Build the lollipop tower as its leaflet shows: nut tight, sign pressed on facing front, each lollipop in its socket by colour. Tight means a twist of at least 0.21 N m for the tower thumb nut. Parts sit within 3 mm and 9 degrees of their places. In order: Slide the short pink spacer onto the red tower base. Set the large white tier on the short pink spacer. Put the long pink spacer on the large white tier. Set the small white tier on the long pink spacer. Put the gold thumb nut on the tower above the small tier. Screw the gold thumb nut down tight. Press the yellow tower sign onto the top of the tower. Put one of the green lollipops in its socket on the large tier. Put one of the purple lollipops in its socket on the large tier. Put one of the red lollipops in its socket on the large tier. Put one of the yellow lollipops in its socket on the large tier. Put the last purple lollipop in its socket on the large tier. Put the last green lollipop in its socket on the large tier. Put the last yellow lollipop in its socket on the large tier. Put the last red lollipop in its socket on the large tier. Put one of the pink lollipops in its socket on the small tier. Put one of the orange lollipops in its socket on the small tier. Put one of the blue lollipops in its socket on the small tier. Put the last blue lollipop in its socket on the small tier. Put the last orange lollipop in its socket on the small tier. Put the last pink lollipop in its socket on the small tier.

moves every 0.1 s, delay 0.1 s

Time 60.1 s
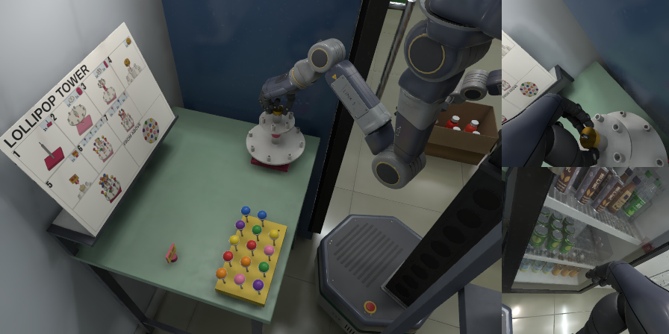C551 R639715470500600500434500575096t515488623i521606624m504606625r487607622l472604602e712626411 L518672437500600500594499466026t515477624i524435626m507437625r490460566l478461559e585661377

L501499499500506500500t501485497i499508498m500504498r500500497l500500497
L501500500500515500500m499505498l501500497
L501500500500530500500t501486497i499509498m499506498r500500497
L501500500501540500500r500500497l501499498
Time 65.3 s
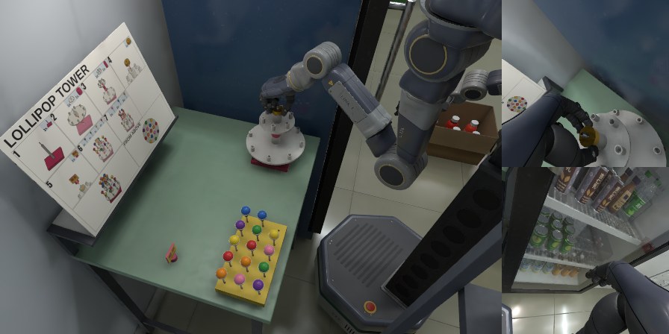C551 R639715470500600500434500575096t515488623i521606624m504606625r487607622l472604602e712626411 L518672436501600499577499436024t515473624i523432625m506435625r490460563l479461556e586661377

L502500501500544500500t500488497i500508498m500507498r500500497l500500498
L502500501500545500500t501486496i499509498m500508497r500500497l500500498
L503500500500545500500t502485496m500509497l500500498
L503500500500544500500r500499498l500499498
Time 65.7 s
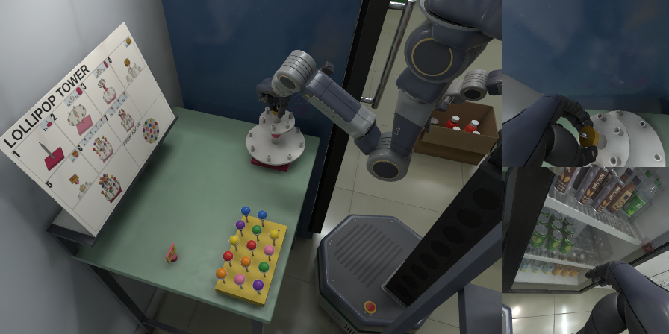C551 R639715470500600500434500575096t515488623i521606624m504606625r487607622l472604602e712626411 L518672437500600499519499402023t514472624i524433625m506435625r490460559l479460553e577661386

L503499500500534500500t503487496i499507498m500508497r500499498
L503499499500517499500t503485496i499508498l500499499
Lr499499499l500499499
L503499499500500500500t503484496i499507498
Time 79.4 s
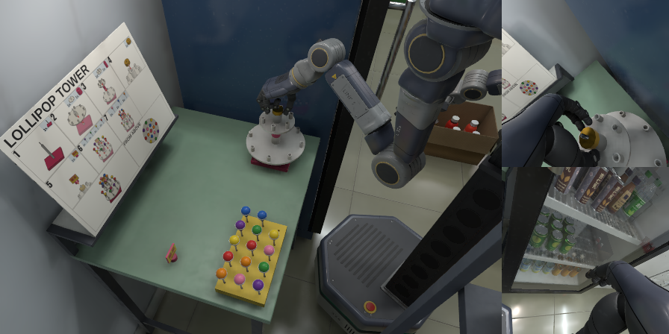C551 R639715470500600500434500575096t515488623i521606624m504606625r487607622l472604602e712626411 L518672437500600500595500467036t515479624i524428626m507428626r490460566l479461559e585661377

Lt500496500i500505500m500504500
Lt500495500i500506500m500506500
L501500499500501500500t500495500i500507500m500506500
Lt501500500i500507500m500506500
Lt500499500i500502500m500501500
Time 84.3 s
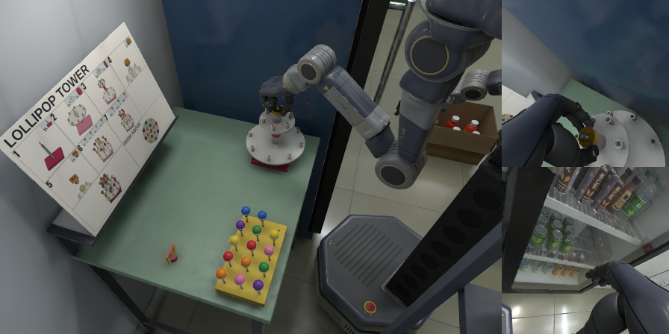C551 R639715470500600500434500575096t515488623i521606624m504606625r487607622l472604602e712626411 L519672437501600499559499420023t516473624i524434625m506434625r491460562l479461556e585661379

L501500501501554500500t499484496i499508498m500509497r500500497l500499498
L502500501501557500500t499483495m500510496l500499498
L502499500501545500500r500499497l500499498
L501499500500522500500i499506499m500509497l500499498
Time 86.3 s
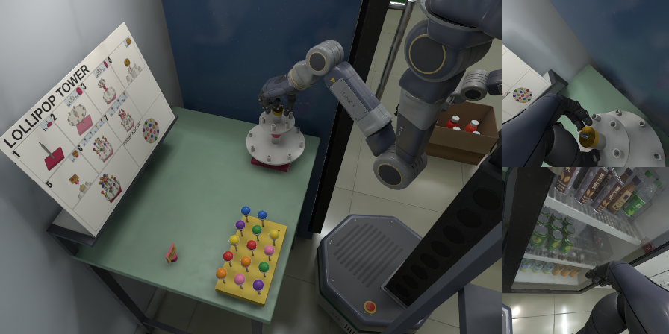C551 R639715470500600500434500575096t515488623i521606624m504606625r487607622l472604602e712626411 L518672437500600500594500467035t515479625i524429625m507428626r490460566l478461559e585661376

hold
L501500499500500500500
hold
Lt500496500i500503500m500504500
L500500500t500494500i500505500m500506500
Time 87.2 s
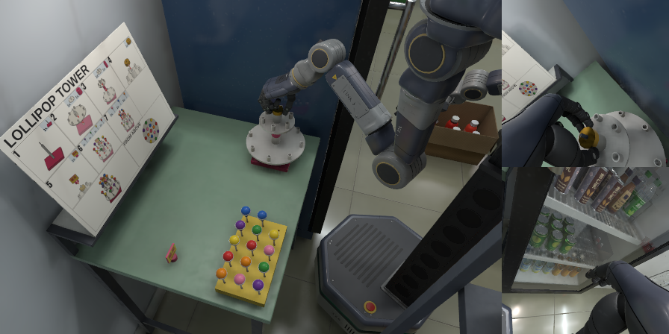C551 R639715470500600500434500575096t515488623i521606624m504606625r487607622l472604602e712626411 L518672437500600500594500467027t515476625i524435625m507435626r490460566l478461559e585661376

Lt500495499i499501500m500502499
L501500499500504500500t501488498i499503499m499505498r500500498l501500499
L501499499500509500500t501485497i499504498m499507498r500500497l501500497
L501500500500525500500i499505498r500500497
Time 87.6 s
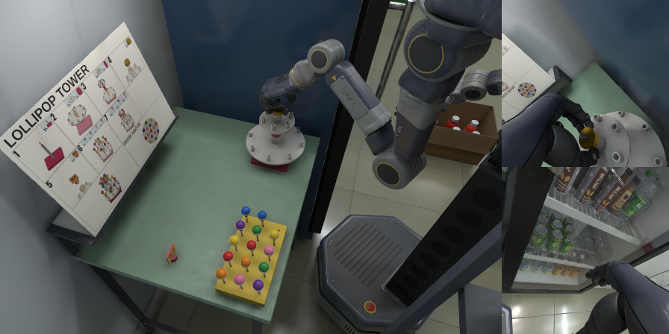C551 R639715470500600500434500575096t515488623i521606624m504606625r487607622l472604602e712626411 L518672437500600500592500462025t516475624i524436626m506436625r490460565l479461559e586661376

L501500500500541500500i499506498r500500497l501500497
L501500500500549499500m500507497r500500497
L501500500500552499500t499486497i499508498m500508497r500500497l500500498
L501500500501554500500t500483496i499509498m500510497r500500497l500500498
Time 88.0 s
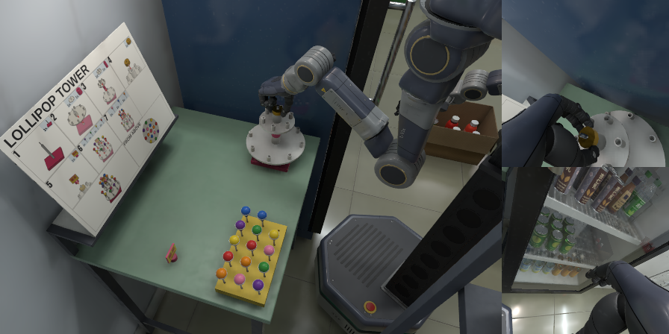C551 R639715470500600500434500575096t515488623i521606624m504606625r487607622l472604602e712626411 L519672437501600499553499415024t516474624i524435625m506436625r490460561l479461555e583661381

L502500500501557500500l500500498
L501500500501547500500r500499497l500499498
L501500500501524500500m500509496l500499498
hold
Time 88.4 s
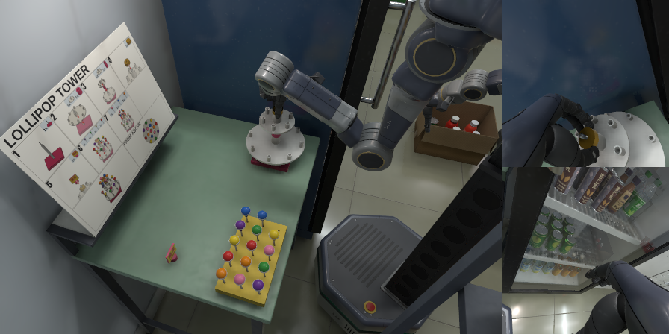C551 R639715470500600500434500575096t515488623i521606624m504606625r487607622l472604602e712626411 L519672437501600500482500402023t516475625i524437625m506437626r490459557l479460552e571660390

hold
L501500500499499500500t499485496i499505498m500507497r500499499l500499499
L501500500499497500500t500494499i500502499m500503499l500499500
L501500500500494500500t500501500i500499500m500499500r500500501l500500501
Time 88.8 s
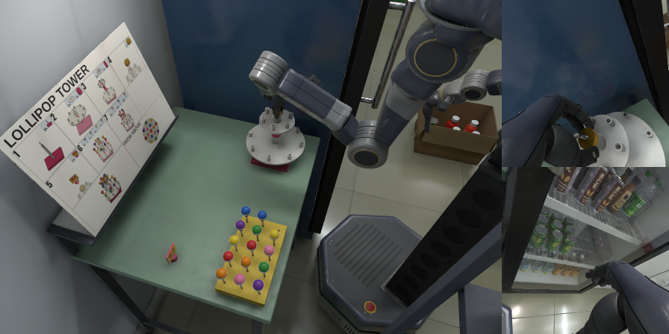C551 R639715470500600500434500575096t515488623i521606624m504606625r487607622l472604602e712626411 L519672437501600499482500402023t515475624i524437625m506436625r490459557l478459551e571660390

L500499499500489500500t501502500i500498500m500498500r500501501l500501501
L500500499500471500500t501503500i500497500m500497500
L500500499500452501500t501504500i500496500m500496500
L500499499500446501500t500503500i500493500m500494500r500500503l501501502
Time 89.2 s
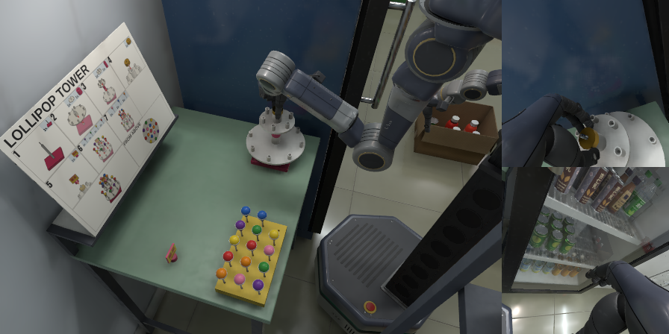C551 R639715470500600500434500575096t515488623i521606624m504606625r487607622l472604602e712626411 L519672437501600499516499401029t516478625i524434625m506433626r491460558l478460552e580661384

L500499499500448501500t499500500r500500504l501501504
L500499499500450501500r500501504l500501503
L500499499500450501500r499499504
L499499500500459501500r499499503l500500502
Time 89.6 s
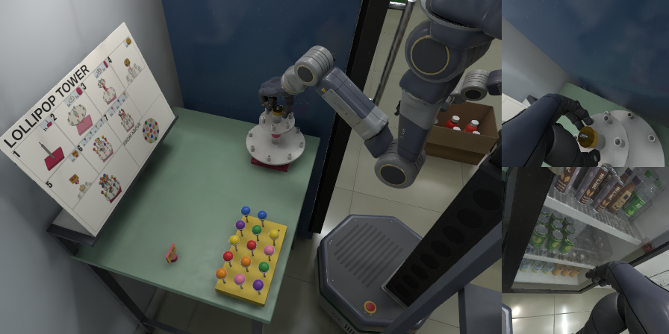C551 R639715470500600500434500575096t515488623i521606624m504606625r487607622l472604602e712626411 L519672437501600499582499442036t515479625i524428625m506428626r491460562l478461556e586661376

L499499500500479501500r500499503
Lr500500502
Ll501500502
hold
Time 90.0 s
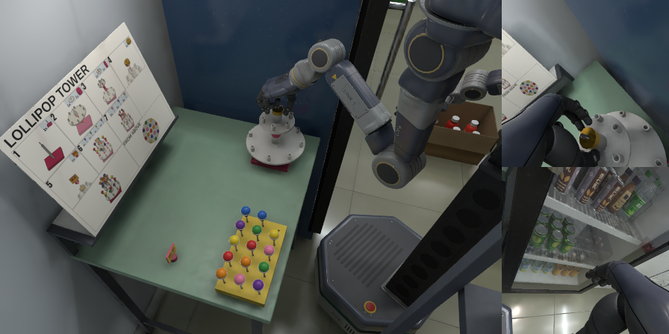C551 R639715470500600500434500575096t515488623i521606624m504606625r487607622l472604602e712626411 L518672437500600500595500467036t515479625i524427625m506428626r490459565l478461558e585661376

L501500500500500500500l500500502
Lt500496500i499503501m500504500l500500501
Lt500494500i499504501m500506500
L500500499500501500500i500505500
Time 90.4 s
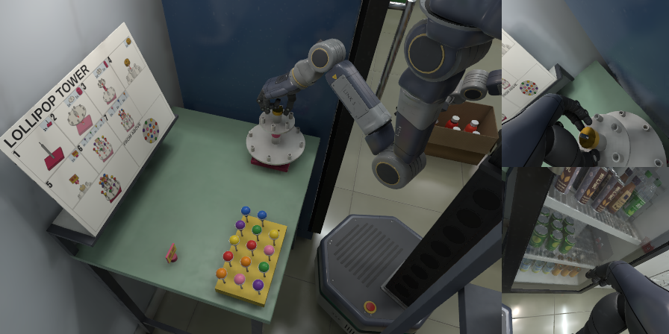C551 R639715470500600500434500575096t515488623i521606624m504606625r487607622l472604602e712626411 L518672437500600500595500467033t515477625i524429626m506430626r490459566l479461560e585661376

Lt500500499i500507500m501506500
Li500507500m501506500
L500500500500501500500i500507500m500506500
Lt501493499i500503498m500502498
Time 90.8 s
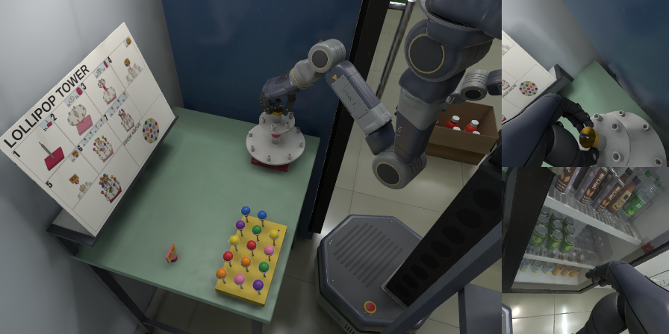C551 R639715470500600500434500575096t515488623i521606624m504606625r487607622l472604602e712626411 L518672437500600500594500466026t515477624i524435626m507436626r490459566l479461560e585661376

L501500500500504500500t501485497i499504497m499504497r500500498l500500498
L502499500500509500500t502479495i498507497m499506496r500500497l501500497
L501499500500525499500t502481495
L501500500500541499500t501483496i499509498m500507497r500500497l501499497
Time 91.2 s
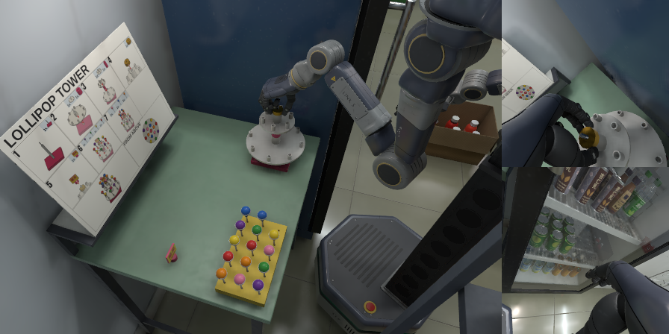C551 R639715470500600500434500575096t515488623i521606624m504606625r487607622l472604602e712626411 L519672437501600499589499455023t515474624i523435625m506436625r490459563l479461557e586661376

L501500500501549500500t501484496r500500497
L501500501501552500500i499510497l500500498
L502500501501554500500m500508497r500500497l500500498
L502500501501556500500
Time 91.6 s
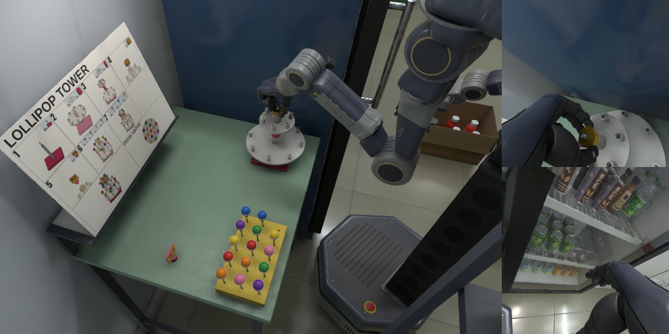C551 R639715470500600500434500575096t515488623i521606624m504606625r487607622l472604602e712626411 L519672437501600499525499403023t515474624i524435625m506436625r490460560l479460554e580661384

L502499500500547500500r500499497l500499498
L502499500500524500500
hold
Lm500507498r500499499l500499499
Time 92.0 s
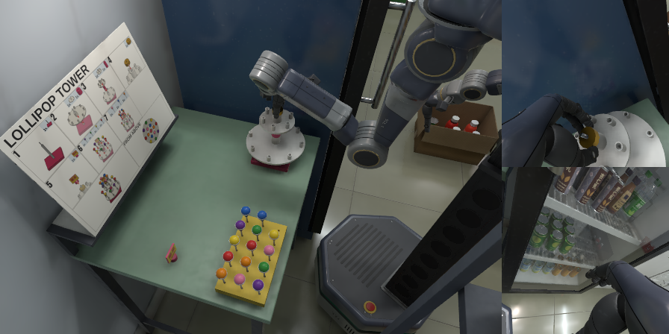C551 R639715470500600500434500575096t515488623i521606624m504606625r487607622l472604602e712626411 L519672437500600500482500402023t515474624i524436625m506437625r490459557l479459552e571660391

L502499500500500500500
hold
L502499500500499500500t501491498i499505499m500504498
L502499500500498500500t500499500i500501500m500500499
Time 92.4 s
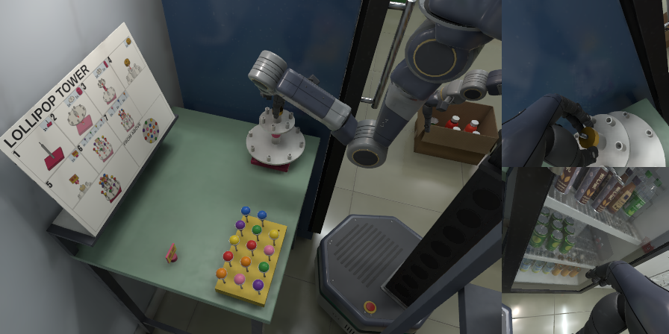C551 R639715470500600500434500575096t515488623i521606624m504606625r487607622l472604602e712626411 L519672437501600500481500402023t514474624i524436625m506437625r490458557l478459551e571660391

L502499500500496500500t500501500i500499500m500498500
L501499499500493501500t500502500i500497500m500497500
L501500499500482501500t501503500i500496500m500496500
L501501500500461500500t501504500i500495500m500494500r500501502l500501501
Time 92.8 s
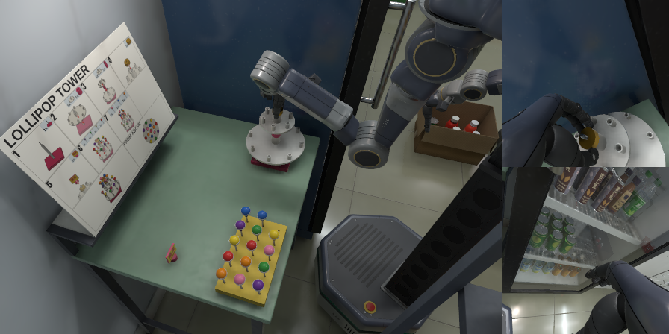C551 R639715470500600500434500575096t515488623i521606624m504606625r487607622l472604602e712626411 L519672437500600500491500400028t514477624i524433625m506434625r490458557l478459551e574660389

L500500499500448500500i500496500r500503503
L500498498500447501500t501500500i500497500r500501506l501502505
L500498499500449501500r500500504l500501504
L499499500500450501500r500500503
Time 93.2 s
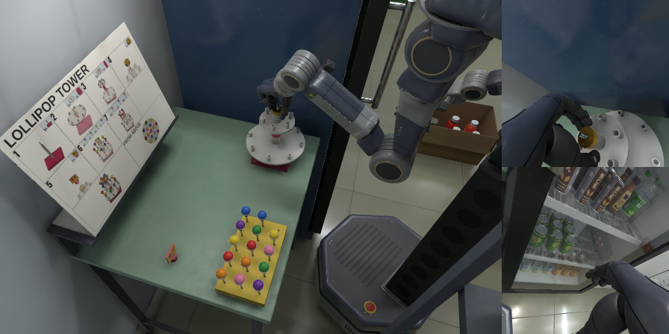C551 R639715470500600500434500575096t515488623i521606624m504606625r487607622l472604602e712626411 L519672437501600499560499420036t515480624i524428625m506429625r490460561l479460555e586661377

L499500500500451501500t500499500r500500502l500500502
L499499500500467501500r500500502
L499499500500487501500r500500502l501500502
Lr500500502
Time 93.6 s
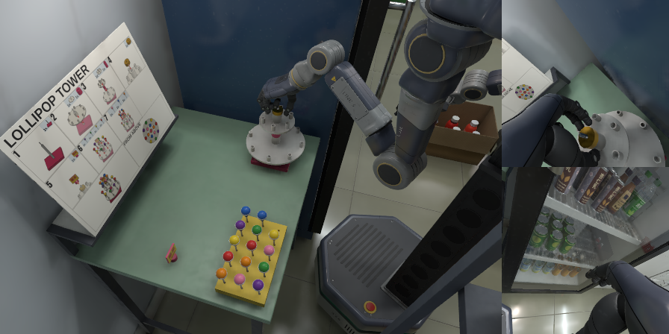C551 R639715470500600500434500575096t515488623i521606624m504606625r487607622l472604602e712626411 L518672437500600500594500466035t515479624i524428625m506428625r490460564l478461557e585661376

Ll500500502
hold
L501499499500500500500
Lt500495500i500505500m501505500
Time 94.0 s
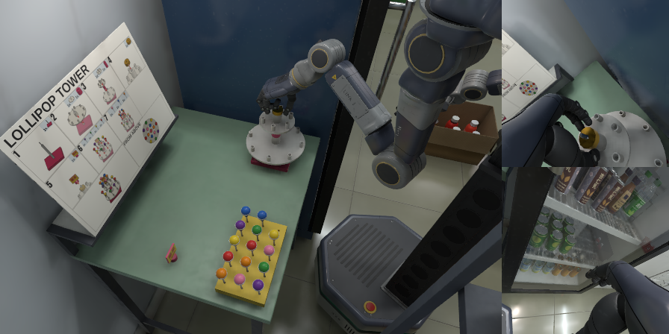C551 R639715470500600500434500575096t515488623i521606624m504606625r487607622l472604602e712626411 L518672437500600500594500467035t515478624i524428625m506428625r490460566l478461559e585661376

hold
L500500500500501500500t500495500i500505500m500505500
Lt500501500i500505500m500505500
Lt500501500i500505500m500505500
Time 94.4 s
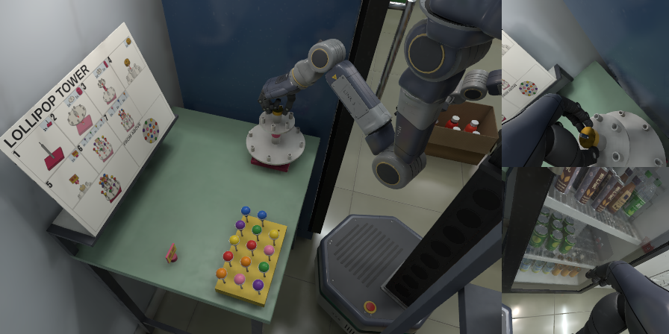C551 R639715470500600500434500575096t515488623i521606624m504606625r487607622l472604602e712626411 L518672437500600500594500466027t515475625i524434626m506434626r490460566l478461560e585661376

L500500499500501500500t500494499i500502499m500502499
L501500499500502500500t501486497i499504498m500503498r500500498l501500498
L502499499500505500500t501480495i499506498m499506497r500500497
L501499500500515500500i499508498l501500497
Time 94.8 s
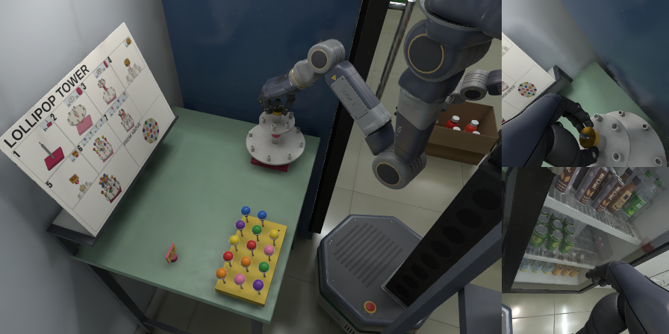C551 R639715470500600500434500575096t515488623i521606624m504606625r487607622l472604602e712626411 L519672437500600499592499460024t515473624i524434625m506435625r490460564l479461558e586661376

L501500500500532500500i499510497m500508497r500500497
L501500500500545500500r500500497l500500498
L501500501500550499500l500500498
L501500501501552499500r500500497l500500498
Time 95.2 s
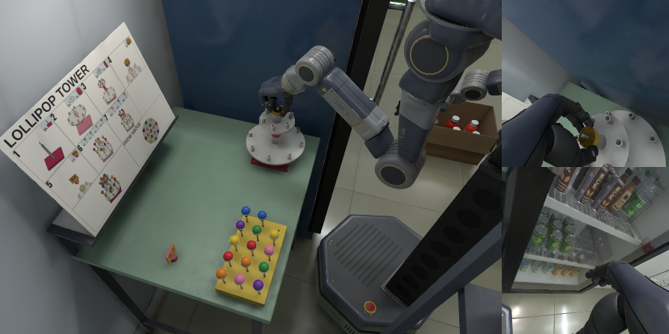C551 R639715470500600500434500575096t515488623i521606624m504606625r487607622l472604602e712626411 L519672437501600499555499416023t515473624i524434625m506435625r491460561l479461555e585661379

L502500500501555500500
L502500500501555500500t503483495i498509498r500499497l500499498
L502499500501538500500
L502499500500515500500
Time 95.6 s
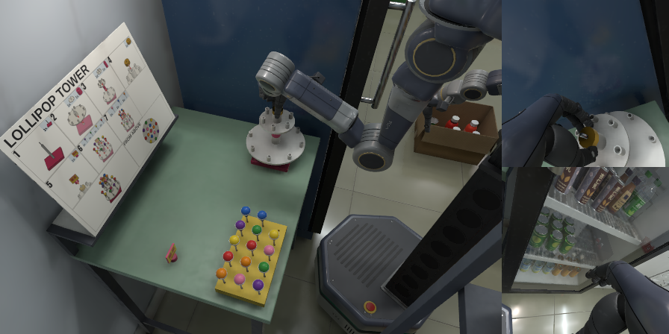C551 R639715470500600500434500575096t515488623i521606624m504606625r487607622l472604602e712626411 L519672437500600500485500401023t515473624i524434625m506435625r491459558l479460553e572660390

Lr499499499l500499498
L502499500500500500500
hold
L501499500500500500500r500499499
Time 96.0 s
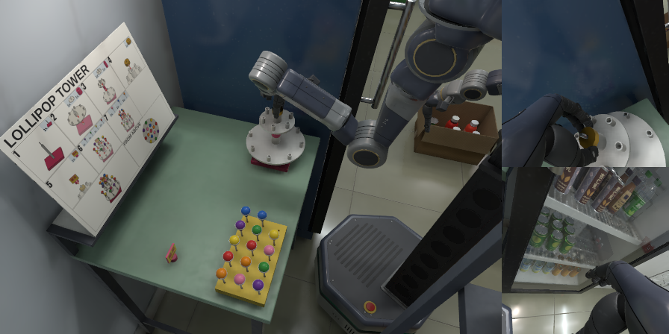C551 R639715470500600500434500575096t515488623i521606624m504606625r487607622l472604602e712626411 L519672437501600500482500402023t515473624i523435625m506436625r490458557l478459551e571660391

hold
hold
hold
L501499500500500500500
hold
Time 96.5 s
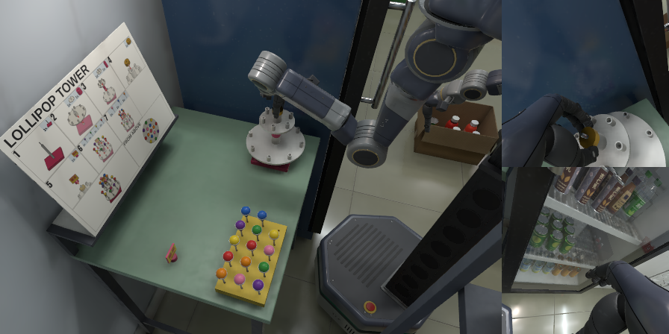C551 R639715470500600500434500575096t515488623i521606624m504606625r487607622l472604602e712626411 L519672437501600500481500402023t515473624i523435625m506436625r490458556l478459551e571659391

hold
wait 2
L502499500500498501500t501490498i499505499m500504499
L503499500500496501500t500499500i500501500m500501500
L502499500500494500500t500501500i500499500m500499500
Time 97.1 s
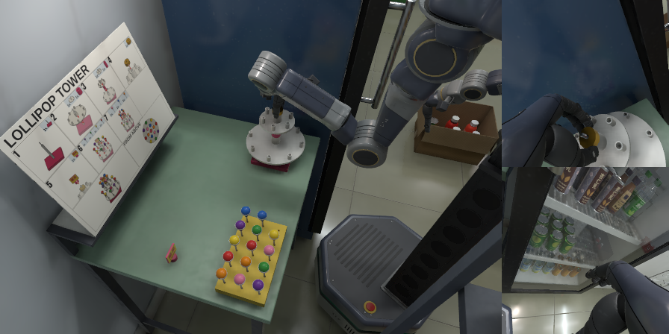C551 R639715470500600500434500575096t515488623i521606624m504606625r487607622l472604602e712626411 L519672437500600500483500401024t515474624i523434626m506435625r490458556l478459551e572660390

L502500499500489500500t501502500i500497500m500497500
L501500499499470500500t501503500i500496500m500496500
L501500499499452500500t501504500i500495500m500494500r500501502l500501501
L500499499500447501500r500501504l500501503
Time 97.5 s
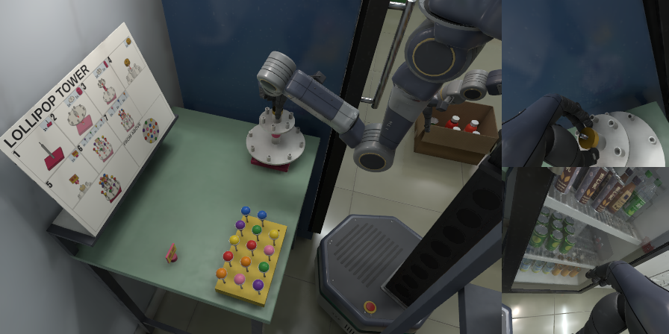C551 R639715470500600500434500575096t515488623i521606624m504606625r487607622l472604602e712626411 L519672437501600499517499401031t515478625i523431626m506432625r490458556l478459551e580661384

L500499499500448501500t500501500
L500499499500449501500t500499500r500501506l501501505
L499499499500450501500
L499499500500460501500r500501504l500500503
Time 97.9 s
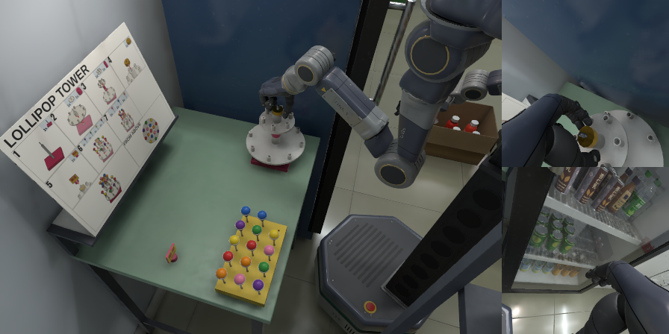C551 R639715470500600500434500575096t515488623i521606624m504606625r487607622l472604602e712626411 L519672437501600499582498443036t515479625i523428626m506428625r490460562l479460556e586661376

L499499500500479501500r500500502l500500502
L500499500500494501500r500500502l500500502
hold
hold
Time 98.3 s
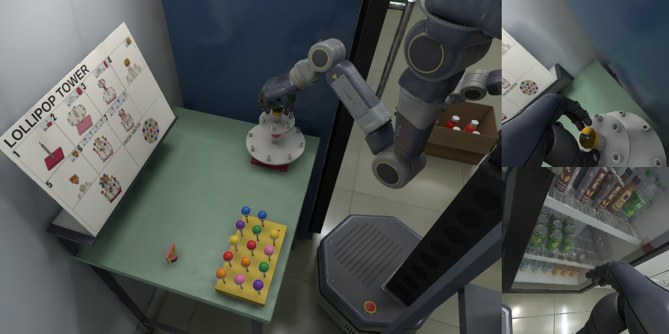C551 R639715470500600500434500575096t515488623i521606624m504606625r487607622l472604602e712626411 L518672437500600500595500468035t515478625i523428626m506428625r490460566l478461559e585661376

L500500499
hold
L500501499
hold
hold
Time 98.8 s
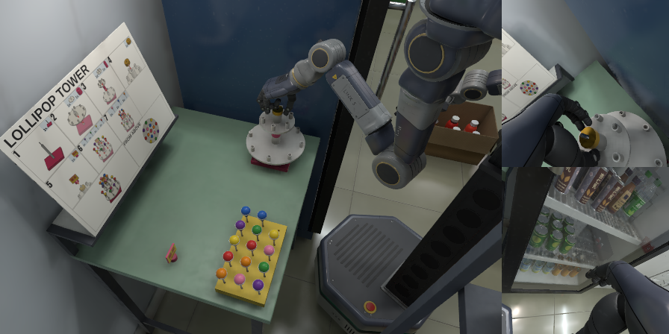C551 R639715470500600500434500575096t515488623i521606624m504606625r487607622l472604602e712626411 L518672437500600500595500467035t515478625i523428626m506428625r490460566l478460559e585661376

hold
Lt500494500i500505500m500505500
L501500500500501500500
Lt500494500i500506500m500505500
Lt500500499i500506500m500505500
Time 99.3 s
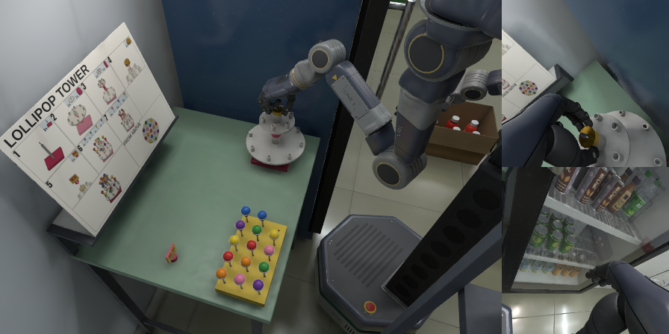C551 R639715470500600500434500575096t515488623i521606624m504606625r487607622l472604602e712626411 L519672437500600500594500467027t515474625i524432626m506432625r490460566l478460559e586661376

L500499499500501500500t500498500i500502500m500501500
L500500499500502500500t501491498i499504499m500503499r500500499
L501500499500504500500t501484496i499506497m500505497r500500497l501500498
L501499499500510500500t502480494i499509497m499507497
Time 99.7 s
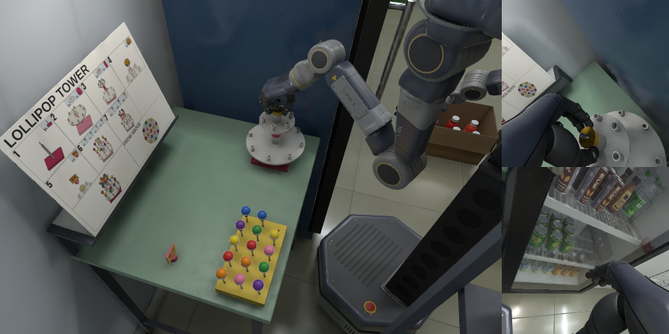C551 R639715470500600500434500575096t515488623i521606624m504606625r487607622l472604602e712626411 L519672437500600500593500463025t515473624i524434626m507434625r490460565l479460559e586661376

L500500500500526499500t501482495r500500497l501500497
L500500500500542499500m500508497r500500497
L501499500501549500500r500500497l500500498
L501499501501551500500r500500497l500500498
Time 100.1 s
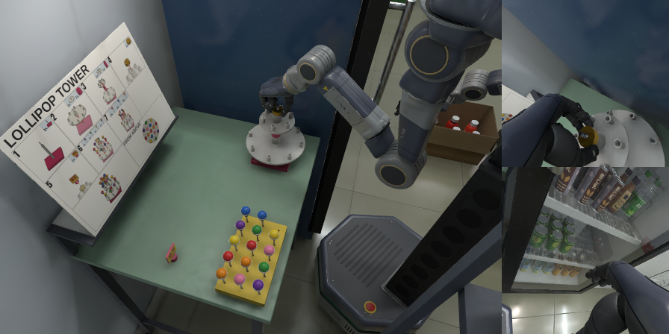C551 R639715470500600500434500575096t515488623i521606624m504606625r487607622l472604602e712626411 L519672437501600499560499420023t516472624i524434625m506434625r490460561l479460555e586661378

L501500501501554500500
L502500501501556500500t500483495r500499497l500499498
L502499500501544500500
L502499500500522500500
